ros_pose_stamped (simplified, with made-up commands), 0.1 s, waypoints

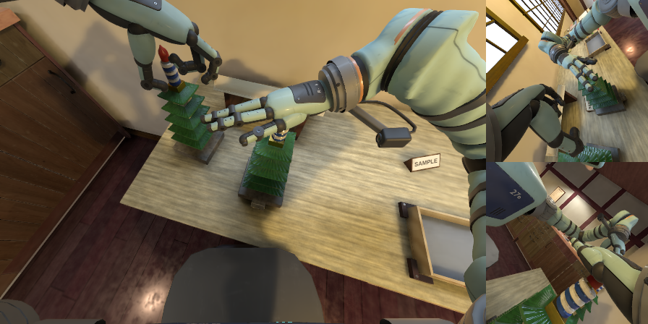R 368 -22 236, -6 46 -89, -13 88 46, 24, tips 47 87 63, 23 121 81, 3 127 89. L 419 81 295, 1 0 -100, -24 97 0, 30, tips 12 -10 91, 13 -69 91, 5 -37 62. Base. Head 0 46. Camera 216 0 452, 46 0 -89, 0 -100 0
right_pose: {position: {x: 0.3684, y: -0.0218, z: 0.2362}, orientation: {x: 0.069, y: -0.969, z: -0.238, w: 0.016}}
right_gripper: {position: 0.0238}
right_thumb: {thumb_x: 0.0468, thumb_y: 0.0873, thumb_z: 0.0625}
right_index: {index_x: 0.0228, index_y: 0.1208, index_z: 0.0810}
right_middle: {middle_x: 0.0035, middle_y: 0.1267, middle_z: 0.0886}
left_pose: {position: {x: 0.4192, y: 0.0811, z: 0.2947}, orientation: {x: -0.122, y: 0.992, z: -0.001, w: 0.003}}
left_gripper: {position: 0.0298}
left_thumb: {thumb_x: 0.0124, thumb_y: -0.0102, thumb_z: 0.0910}
left_index: {index_x: 0.0128, index_y: -0.0685, index_z: 0.0913}
left_middle: {middle_x: 0.0055, middle_y: -0.0368, middle_z: 0.0620}
base: {forward: 0.0000, left: 0.0000, turn_left: 0.000}
head: {pan: -0.001, tilt: 0.798}

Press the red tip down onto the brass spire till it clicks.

right_pose: {position: {x: 0.3704, y: -0.0198, z: 0.2262}, orientation: {x: 0.068, y: -0.968, z: -0.240, w: 0.018}}
right_gripper: {position: 0.0224}
right_thumb: {thumb_x: 0.0478, thumb_y: 0.0863, thumb_z: 0.0626}
right_index: {index_x: 0.0228, index_y: 0.1208, index_z: 0.0815}
right_middle: {middle_x: 0.0035, middle_y: 0.1265, middle_z: 0.0878}
left_pose: {position: {x: 0.4207, y: 0.0814, z: 0.2942}, orientation: {x: -0.122, y: 0.992, z: -0.001, w: 0.003}}
left_gripper: {position: 0.0297}
left_thumb: {thumb_x: 0.0120, thumb_y: -0.0100, thumb_z: 0.0912}
left_index: {index_x: 0.0127, index_y: -0.0686, index_z: 0.0913}
left_middle: {middle_x: 0.0055, middle_y: -0.0368, middle_z: 0.0621}
base: {forward: 0.0004, left: 0.0000, turn_left: 0.000}
